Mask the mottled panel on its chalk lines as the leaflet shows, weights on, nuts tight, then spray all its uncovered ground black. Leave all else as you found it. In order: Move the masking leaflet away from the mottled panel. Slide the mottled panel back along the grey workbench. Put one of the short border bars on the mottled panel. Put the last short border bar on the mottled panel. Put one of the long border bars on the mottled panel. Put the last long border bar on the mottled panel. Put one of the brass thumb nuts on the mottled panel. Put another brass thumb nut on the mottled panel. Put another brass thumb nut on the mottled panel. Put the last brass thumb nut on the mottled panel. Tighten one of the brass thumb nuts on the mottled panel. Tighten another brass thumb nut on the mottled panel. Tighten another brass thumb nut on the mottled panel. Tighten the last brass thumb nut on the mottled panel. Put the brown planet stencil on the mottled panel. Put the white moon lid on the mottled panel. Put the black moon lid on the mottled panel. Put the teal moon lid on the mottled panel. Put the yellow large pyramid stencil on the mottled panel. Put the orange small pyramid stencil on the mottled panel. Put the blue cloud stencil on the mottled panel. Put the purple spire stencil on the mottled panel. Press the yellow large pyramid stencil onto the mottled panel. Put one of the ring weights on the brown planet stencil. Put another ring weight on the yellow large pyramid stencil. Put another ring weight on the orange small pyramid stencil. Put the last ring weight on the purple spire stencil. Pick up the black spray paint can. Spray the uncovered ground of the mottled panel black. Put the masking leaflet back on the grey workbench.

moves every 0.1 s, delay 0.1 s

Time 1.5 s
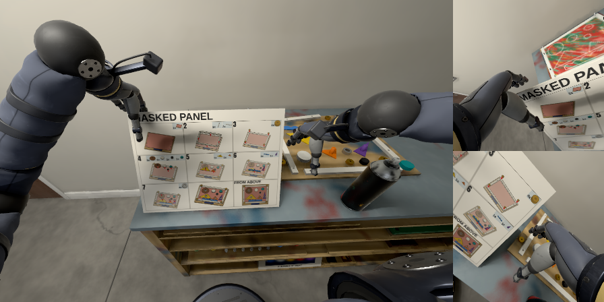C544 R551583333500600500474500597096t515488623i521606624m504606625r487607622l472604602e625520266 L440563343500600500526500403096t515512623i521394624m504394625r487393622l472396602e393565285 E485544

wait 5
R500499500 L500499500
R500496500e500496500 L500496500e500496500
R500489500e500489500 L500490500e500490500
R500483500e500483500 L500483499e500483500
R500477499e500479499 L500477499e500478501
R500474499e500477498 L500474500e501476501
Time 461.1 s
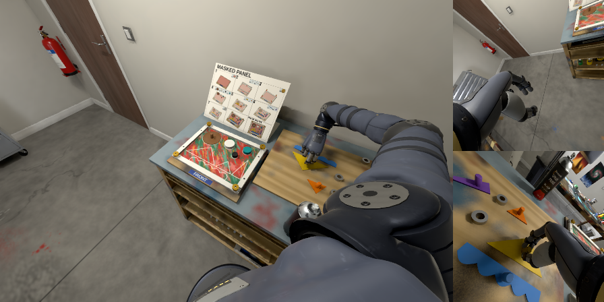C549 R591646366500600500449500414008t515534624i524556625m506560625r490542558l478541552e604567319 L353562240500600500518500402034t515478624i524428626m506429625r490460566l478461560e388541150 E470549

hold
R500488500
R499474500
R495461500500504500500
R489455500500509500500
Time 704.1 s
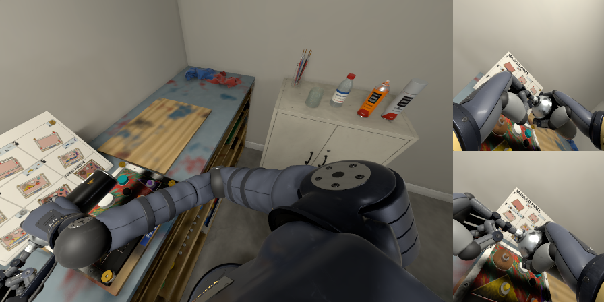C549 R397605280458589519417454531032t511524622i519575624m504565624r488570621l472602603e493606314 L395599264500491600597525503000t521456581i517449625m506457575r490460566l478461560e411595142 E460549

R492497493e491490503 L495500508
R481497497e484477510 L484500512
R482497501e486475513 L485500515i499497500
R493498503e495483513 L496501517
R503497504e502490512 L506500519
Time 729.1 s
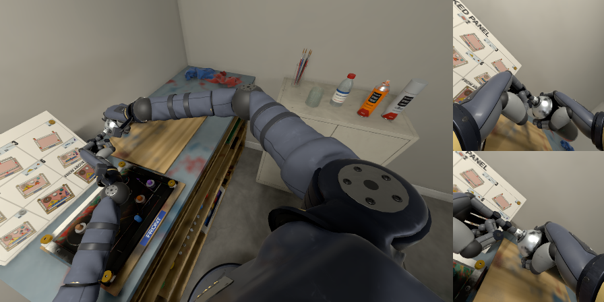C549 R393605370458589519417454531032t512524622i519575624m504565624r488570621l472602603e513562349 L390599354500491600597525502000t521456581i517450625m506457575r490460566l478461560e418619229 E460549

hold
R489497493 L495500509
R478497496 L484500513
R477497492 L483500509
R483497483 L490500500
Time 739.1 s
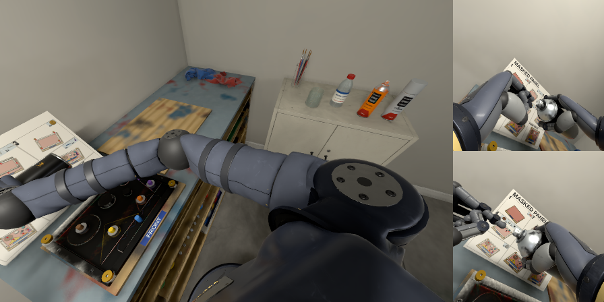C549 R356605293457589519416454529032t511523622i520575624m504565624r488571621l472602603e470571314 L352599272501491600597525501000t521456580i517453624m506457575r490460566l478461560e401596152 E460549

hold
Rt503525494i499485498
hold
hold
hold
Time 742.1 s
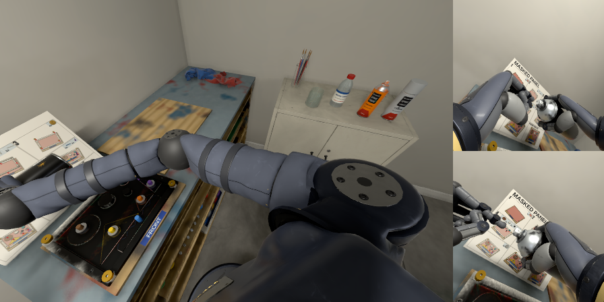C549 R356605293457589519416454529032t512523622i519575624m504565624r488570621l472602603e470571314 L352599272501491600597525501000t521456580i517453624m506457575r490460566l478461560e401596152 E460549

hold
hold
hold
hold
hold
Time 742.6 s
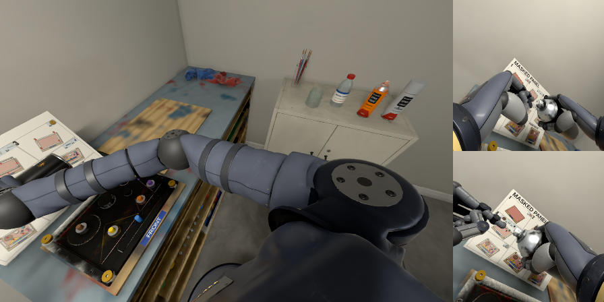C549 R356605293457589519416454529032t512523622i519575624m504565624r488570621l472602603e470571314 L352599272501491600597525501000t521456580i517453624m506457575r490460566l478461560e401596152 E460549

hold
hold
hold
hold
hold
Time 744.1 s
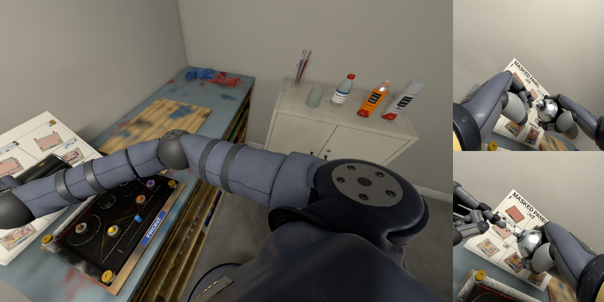C549 R356605293457589519416454529032t512523622i519575624m504565624r488570621l472602603e470571314 L352599272501491600597525501000t521456580i517453624m506457575r490460566l478461560e401596152 E460549

hold
hold
hold
hold
hold
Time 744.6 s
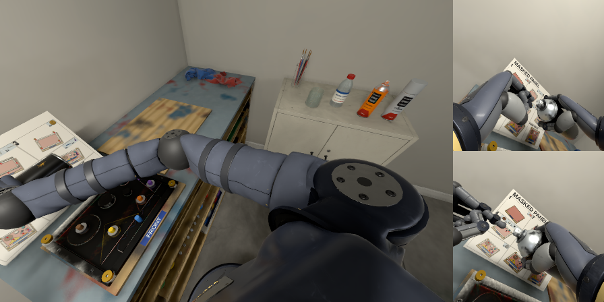C549 R356605293457589519416454529032t512523622i519575624m504565624r488570621l472602603e470571314 L352599272501491600597525501000t521456580i517453624m506457575r490460566l478461560e401596152 E460549

hold
R501499498501500502500 L502500500
R502499496502499504500 L504500500
R503500495504498505500 L506499500
R504500493505498507500 L507499500
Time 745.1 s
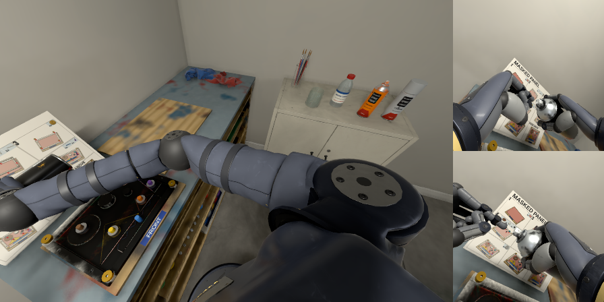C549 R356605293455587519418451528032t512523622i519575624m504565624r488570621l472602603e471572315 L352599272501491600597525501000t521456580i517453624m506457575r490460566l478461560e401596152 E460549

R503500493504498506500 L507500500
R502500495503499504500 L505500501500499499500
L504499506
L505499511
L507499515
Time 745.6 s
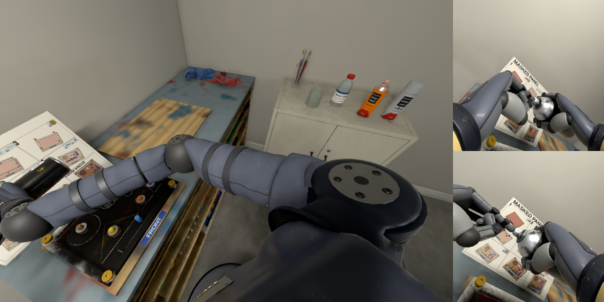C549 R357605291446581523422442523032t512523622i519575624m504565624r488570621l472602603e472575315 L355599273500491600597524503000t521456580i517453624m506457575r490460566l478461560e402598153 E460549

L508500517500501501500i500499500
R501498492501498500500 L506499513i500499500
R500498488501498500500 L505499508i500498501
Rt507526494i502485498 Li500499500
R499498487
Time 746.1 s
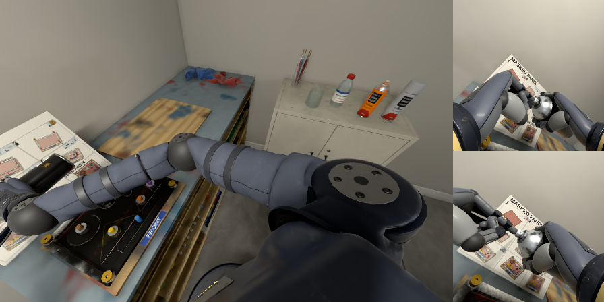C549 R357605293446581523423442525032t510523622i518575624m504565624r488571621l472602603e473576316 L356599277499491600597524503000t521456580i517453624m506457575r490460566l478461560e403601156 E460549

Li500498501
Li499497501
R501498491 L505499510
R503498496 L507499515i500499500
R505498500 L509499520
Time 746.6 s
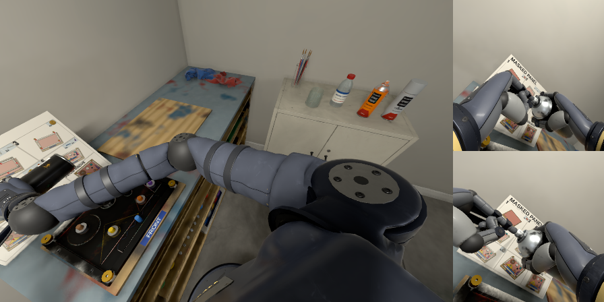C549 R358605294446581523423442525032t511523622i519575624m504565624r488571621l472602603e474576317 L357599277499491600597524503000t521456581i517451625m506457575r490460566l478461560e403602156 E460549

R506498504e503495507 L510500523
R506498505e504495508 L511499524i500499500
R506498505e506497508 L511499524
R506498505e505497507 L511500523
R506498505e505497507 L511500523
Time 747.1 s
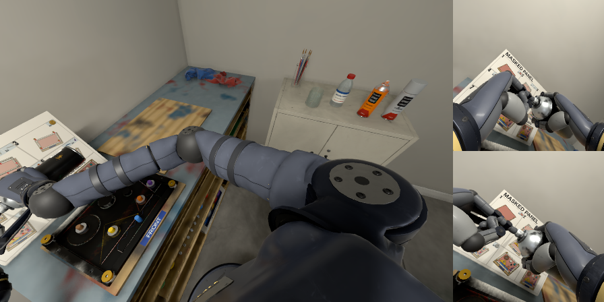C549 R361605302446581523423442525032t511523622i519575624m504565624r488571621l472602603e478575323 L360599286499491600597524503000t521456580i517453624m506457575r490460566l478461560e404607163 E460549

R505498505e505496507 L511500524
R505498505e505498506 L511499524
R506497505e505497506 L511499523
R506498505e506496507 L512500523
R505498505e505496506 L512499524
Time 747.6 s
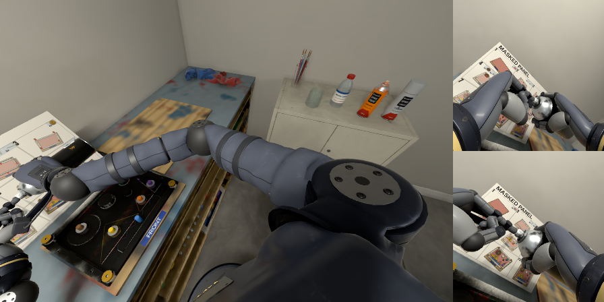C549 R365605311446581523423442525032t511523622i519575624m504565624r488571621l472602603e483575329 L363599295499491600597524503000t521456581i518454624m506457575r490460566l478461560e404612171 E460549

R505498505e505496506 L511500524i499497500
R505498505e504497505 L511500524
R505498505e505498505 L511500524
R505498505e505497505 L511499523i499496501
R505497505e505496505 L511499523
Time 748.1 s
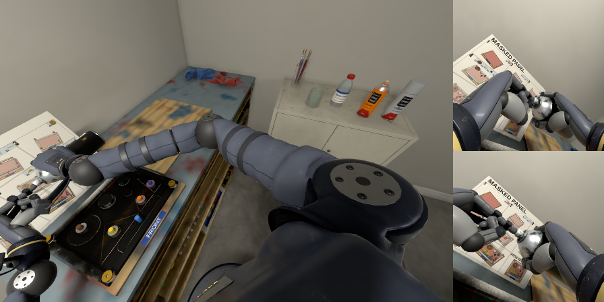C549 R368605321446581523423442525032t511523622i519575624m504565624r488571621l472602603e489574334 L367599304499491600597524503000t521456581i517453624m506457575r490460566l478461560e405616180 E460549

R506498505e506496506 L512499524i499495501
R505498505e505496505 L511500524i499495501
R505498505e506496505 L511500524i499494501
R505498505e507497505 L511499524i499494501
R505498505e507497505 L511500524i499493501
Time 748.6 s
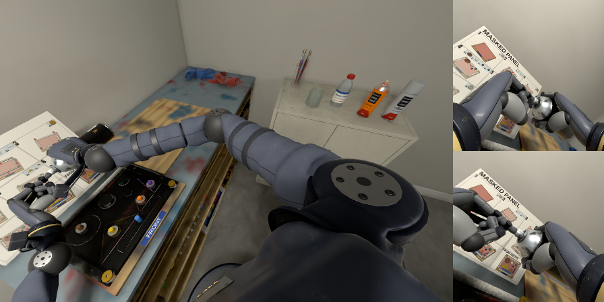C549 R372605330446581523423442525032t511523622i519575624m504565624r488571621l472602603e494573338 L371599314499491600597524503000t521456581i517453624m506457575r490460566l478461560e406619189 E460549

R505497505e504496504 L511499523i498492502
R505498505e505496504 L511499523
R505498505e505496504 L510499524i498492502
R505498505e505497504 L510499524i498491502
R504498505e505496504 L511499524
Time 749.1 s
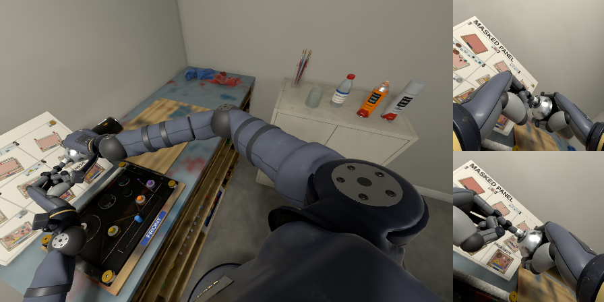C549 R376605340446581523423442525032t512523622i519575624m504565624r488570621l472602603e499571341 L374600323499491600597524503000t521456580i517452625m506457575r490460566l478461560e408620199 E460549

R504498505e506496504 L511500524i498490502
R505498505e507496504 L510499524
R505498505e505498503 L510499523i498491502
R505498505e505498503 L511499523
R505498505e504497503 L510499524
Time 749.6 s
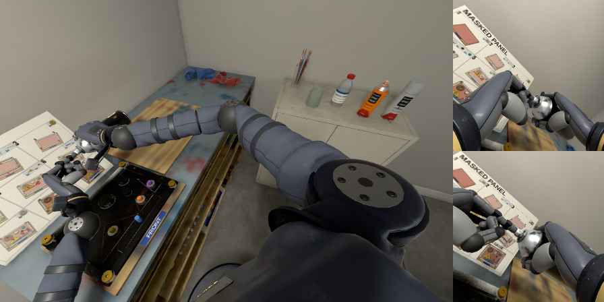C549 R379605349446581523423442525032t512523622i519575624m504565624r488570621l472602603e503570344 L378599332499491600597524503000t521456581i517449625m506457575r490460566l478461560e410621208 E460549

R504498505e504496503 L510499524
R504498505e504495503 L510499523i499494501
R505498506e504497503 L510499523i499495500
R505498506e505496503 L511498523
R504498506e504495503 L511499523i499495501
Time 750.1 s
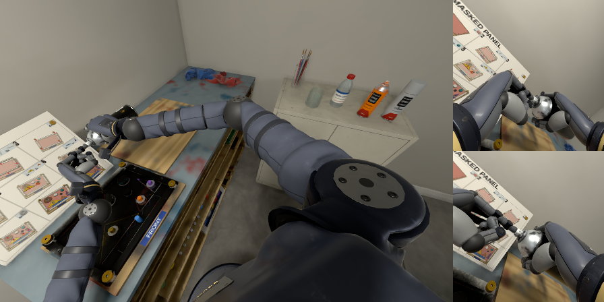C549 R383605358447581523423442525032t512523622i519575624m504565624r488570621l472602603e508568346 L382600342499491600597524503000t521456581i517449626m506457575r490460566l478461560e413621217 E460549

R504498506e503497502 L510499523
R504498506e503496502 L510499523
R503497504e502495502 L510499522
R502498502e503498501 L510499519
R500497498t506526493e501499500 L508498514
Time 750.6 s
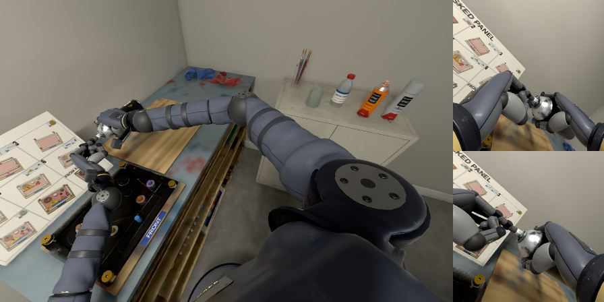C549 R387605367446581523423442525032t511523622i519575624m504565624r488570621l472602603e511566348 L385600351499491600597524503000t521456581i517450625m506457575r490460566l478461560e415619226 E460549

Re499498500
hold
hold
hold
hold
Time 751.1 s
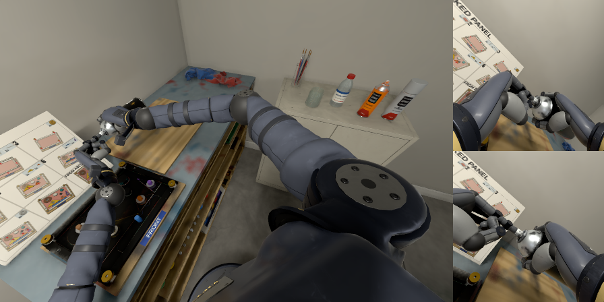C549 R388605369446581523423442525032t512523622i519575624m504565624r488570621l472602603e512565348 L386599353499491600597524503000t521456581i517450625m506457575r490460566l478461560e416619228 E460549

R513498483 L521499501500501500500
R530498476 L537499495i499494501
R538497472 L546498491
R538496472e537503505 L547497490e518510492
R536498472e536501504 L544499490e517509493
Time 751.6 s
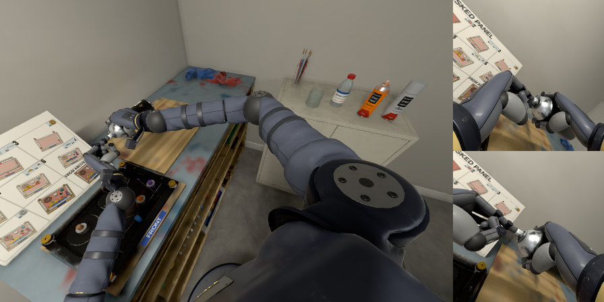C549 R399605365446581523423442525032t512523622i519575624m504565624r488570621l472602603e524568351 L397599349499491600597524503000t521456581i517450625m506457575r490460566l478461560e421623224 E460549

R535499472e535501502 L542500491e519509494
R535499473e535501500 L543500491e520508494
R533498473e532500499 L541499491
R519498474e516501499 L526499492
R501498475e499501500 L508499493
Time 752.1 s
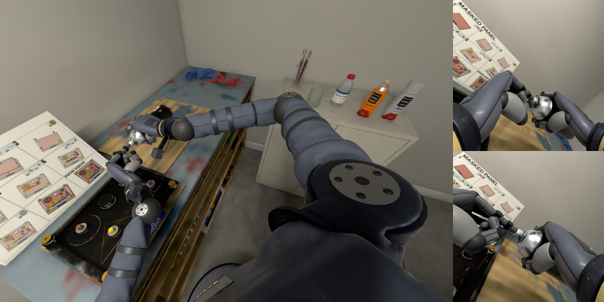C549 R420605357446581523423441525032t511523622i519575624m504565624r488570621l472602603e544569352 L419599341499491600597524503000t521456581i517450625m506457575r490460566l478461560e431628218 E460549

R490499474 L497500492
R488500472 L494501490
R490499471 L496500489
R492497471 L498498489
R492498471 L498499489
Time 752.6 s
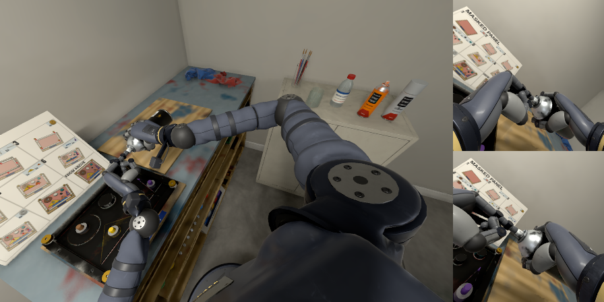C549 R419605349446581523423442525032t511523622i519575624m504565624r488570621l472602603e543571351 L418599333499491600597524503000t521456581i517449625m506457575r490460566l478461560e430629210 E460549

R490499471 L496500489i499495501
R489499471 L495500489
R490498471e482503499 L495499489
R491498471e482502499 L497499489
R491498471e482504498 L497500489
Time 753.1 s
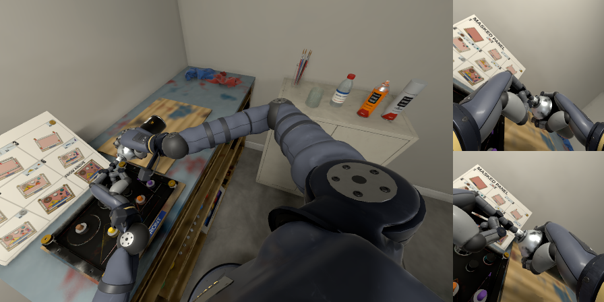C549 R416605339446581523423442525032t511523622i519575624m504565624r488570621l472602603e536573351 L414599323499491600597524503000t521456581i517449625m506457575r490460566l478461560e427629201 E460549

R491499471e483505498 L497500489i499497500
R491499471e481505497 L496500489
R491498471e481505497 L496500489
R491498471e480505496 L497500489i499497500
R491498471e480505496 L497500489
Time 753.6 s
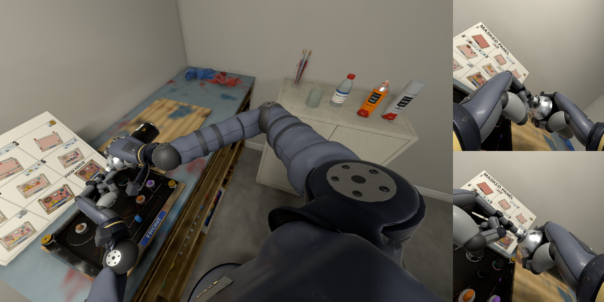C549 R412605330446581523423442525032t511523622i519575624m504565624r488570621l472602603e529575350 L411599314499491600597524503000t521456581i517450625m506457575r490460566l478461560e424628191 E460549

R491498471e478504495 L497500489
R491499471e479504495 L497500489
R491499471e479505494 L497500490
R492499471e479505494 L497500490i499497500
R492498471e478505493 L497500489
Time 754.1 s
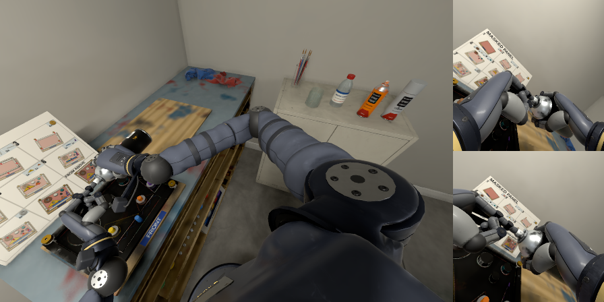C549 R408605320446581523423441525032t511523622i519575624m504565624r488570621l472602603e521578348 L407599304499491600597524503000t521456581i517449625m506457575r490460566l478461560e421625181 E460549

R491498471e478504493 L497500489
R491498471e478503493 L496500489
R492499471e477504491 L497500490i499497500
R492499472e478504491 L497500490
R492498471e478504490 L497500489
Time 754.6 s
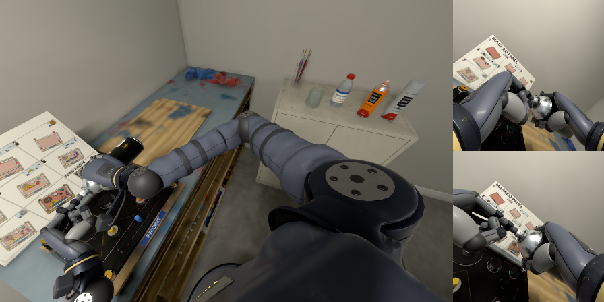C549 R404605311446581523423441525032t510523622i519575624m504565624r488571621l472602603e513580345 L403599295499491600597524503000t521456581i517450625m506457575r490460566l478461560e418621171 E460549

R492498471e477504489 L497500489
R491498471e477503489 L497500489
R492499471e477503489 L496500490
R492498472e477503488 L496500490
R492498472e478503487 L497500489
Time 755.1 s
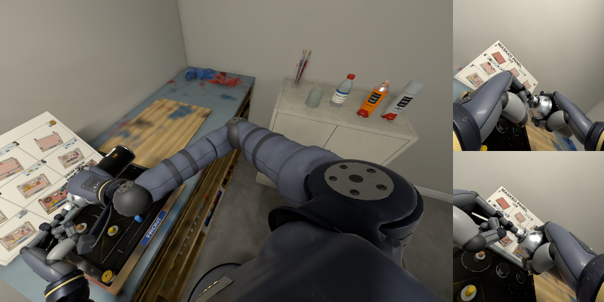C549 R400605302446581523423441525032t510523622i519575624m504565624r488571621l472602603e505583341 L400599286499491600597524503000t521456581i517449625m506457575r490460566l478461560e416615161 E460549

R492498471e478502487 L497499489
R492498471e478503486 L497500489
R492498471e478503485 L496500489
R492498471e478502485 L496500490
R492498472e478501485 L496500490
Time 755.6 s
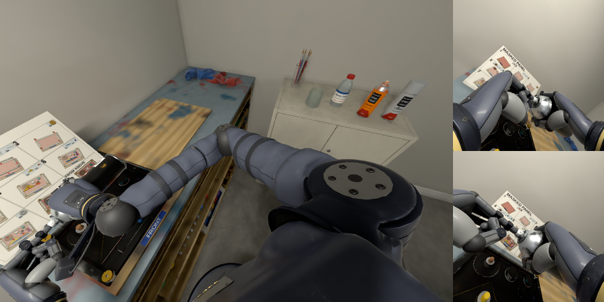C549 R397605292446581523423442525032t510523622i519575624m504565624r488571621l472602603e497585335 L396599276499491600597524503000t521456581i517449625m506457575r490460566l478461560e413607152 E460549

R493498471e479501484 L497500489
R493498471e479501483 L497499489
R493498472e480501484 L497499490
R495498479e485500488 L499500497
R498498485e490499492 Li500498500
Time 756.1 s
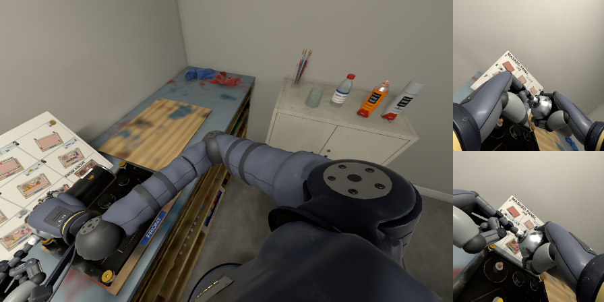C549 R393605283446581523423441525032t510523622i519575624m504565624r488571621l472602603e490586329 L392599267499491600597524503000t521456581i517449625m506457575r490460566l478461560e409596144 E460549

Re493499494
L504499507
hold
hold
R498498485 L502500503
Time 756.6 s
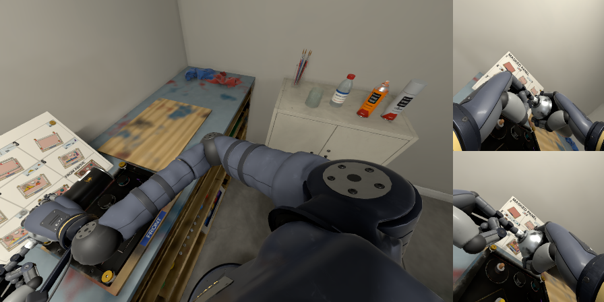C549 R393605282446581523423441525032t510523622i519575624m504565624r488571621l472602603e489586328 L392599266499491600597524503000t521456581i517449625m506457575r490460566l478461560e409596144 E460549

R496498481 L500500498
R496498481 L498500493
R498498484 L497499490
L496499488
L496499486i499497500
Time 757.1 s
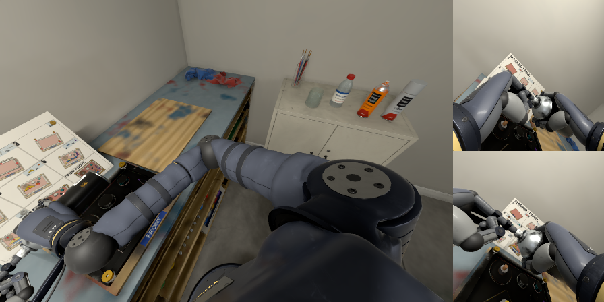C549 R392605279446581522422442524032t511523622i520575624m504565624r488570621l472602603e487587326 L390600262500491600597524503000t521456581i517450625m506457575r490460566l478461560e407589141 E460549

L497500489
Rt502526493 Li500498500
Li500501500
L500499500
Rt501525493
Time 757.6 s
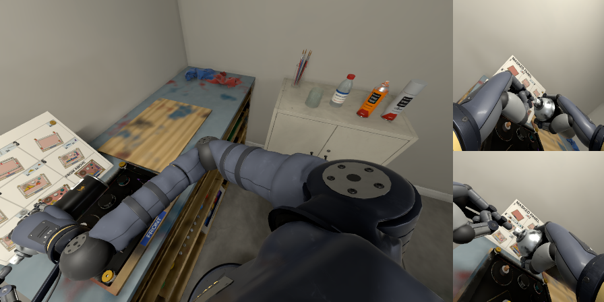C549 R392605277446581523422442523032t514523622i521575624m504565624r488570621l472602603e486587325 L389600257500491600597524502000t521456580i517453624m506457575r490460566l478461560e405583139 E460549

hold
hold
hold
hold
Rt501525494
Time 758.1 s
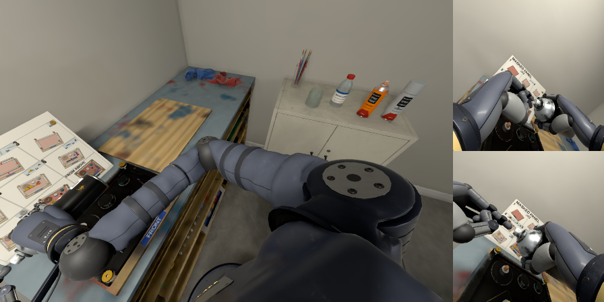C549 R391605277446581523422442523031t513523622i521575624m504565624r488570621l472602603e486587325 L389599257500491600597524502000t521456581i517452625m506457575r490460566l478461560e405583139 E460549

hold
hold
hold
hold
hold
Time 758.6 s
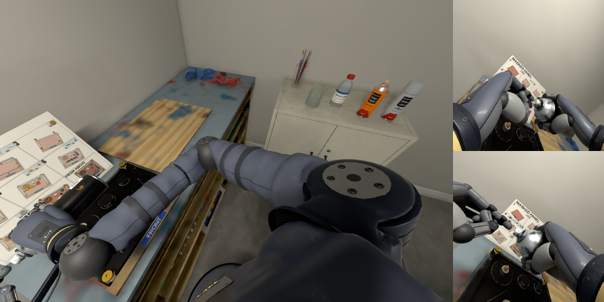C549 R391605277446581523422442523032t512523622i521574624m504565624r488570621l472602603e486587325 L389599257500491600597524502000t521456581i517452625m506457575r490460566l478461560e405583139 E460549

hold
Rt501526493m501496498
hold
hold
hold
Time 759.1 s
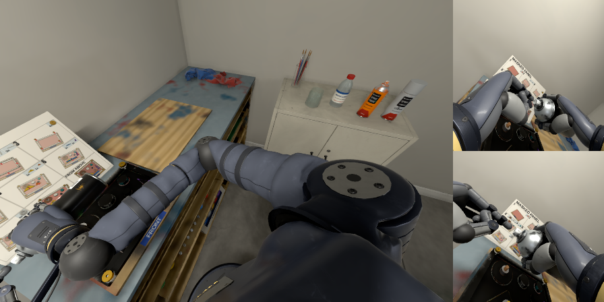C549 R391605277446581523422442523031t511523622i521574624m504565624r488571621l472602603e486587325 L389599257500491600597524502000t521456581i517452625m506457575r490460566l478461560e405583139 E460549

L496499487
R500499500 L491498474e479456497
R496499500499498499500 L490496471e470446507
R491499500498496499500 L491495474
R490499500497495499500 L492495476
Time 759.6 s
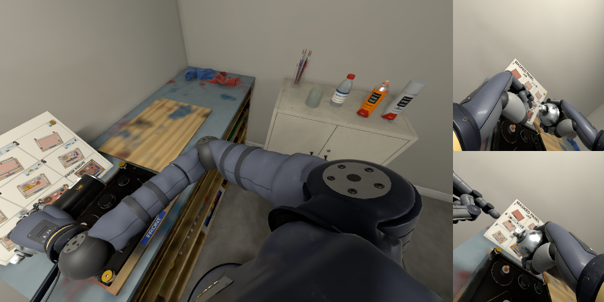C549 R391605277446581522422442523031t511523622i521574624m505565624r488571621l472602603e486586325 L386598249500491600597525502000t521456581i517452625m506457575r490460566l478461560e397567140 E460549

R490500501497495499500 L493494477e461448550
R486500501496493498500e499492504 L492491474
R473498499492487497500e496486504 L488485460
R461494497487482497500e492482503 L486481451e494457527
R458490497485479499500e490478502 L487483458e503469508
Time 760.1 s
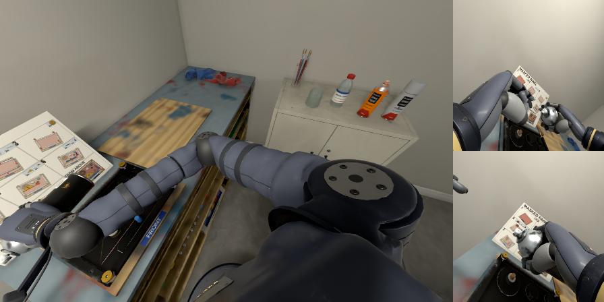C549 R381605276447584506417447516031t511523622i521574624m505565624r488571621l472602603e485583326 L381594232501492600597524501000t521456581i517452625m506457575r490460566l478461560e378538163 E460549

R460484498483479502500e488473501 L491488471e506482498
R466476501482482506500e489470501 L496494485
R472469506482485510500e488466500
R477463511482488513500
R482460517481492516500
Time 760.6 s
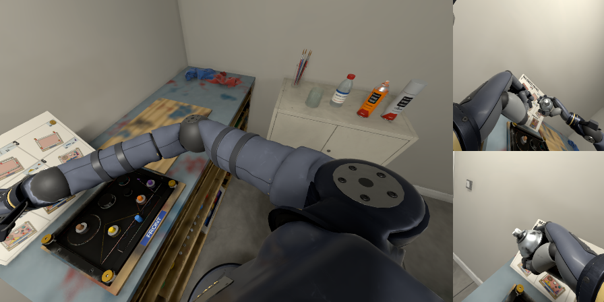C549 R361596274448576461417444503031t511523622i521574624m505565624r488571621l472602603e479568327 L377589219500491600597524502000t521456581i517452625m506457575r490460566l478461560e380529166 E460549

R487459522482495517500
R490460527483498517500
R494461533483501517500
R498464537483504517500
R503467541484506516500
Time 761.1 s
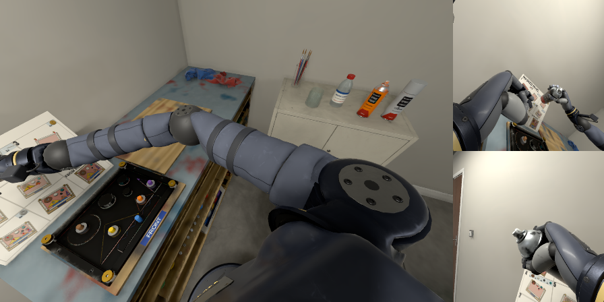C549 R353573286434539436437425520031t511523622i521574624m505565624r488571621l472602603e477563326 L377589219500491600597524502000t521456581i517452625m506457575r490460566l478461560e380529165 E460549

R507471543485508515500
R510475545485511514500
R512479545486512513500m500497499r501496499e510520503
R515483544488512512500e510516504
R516486542489512510500
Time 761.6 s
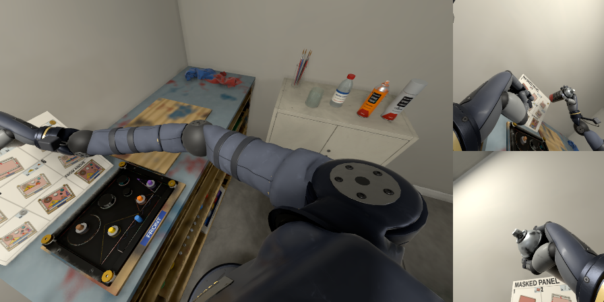C549 R356557310418500443464422551031t510523622i521574624m505565624r488571621l472602603e481574327 L377589219500491600597524502000t521456581i517452625m506457575r490460566l478461560e380529165 E460549

R518491540490513508500
R519493537490512507500
R520496535491512506500
R520498532492512505500
R520501531492511504500e512518498
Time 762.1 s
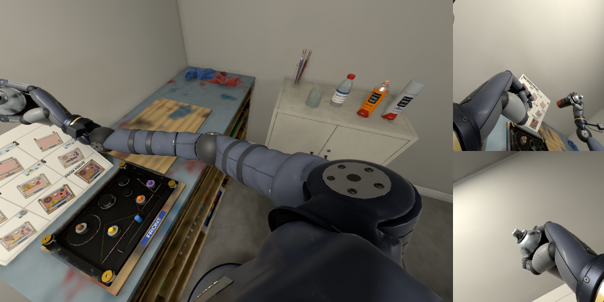C549 R365551333409478466490431571031t510523622i521574624m504565624r489571621l472602603e488586328 L377589219500491600597524502000t521456581i517452625m506457575r490460566l478461560e380529165 E460549

R521502530492511504500e511516498
R521503528493511504500e511516496
R522504527494511503500e510516496
R523505526494511502500e511516496
R523506525494511502500t504525494r500497500
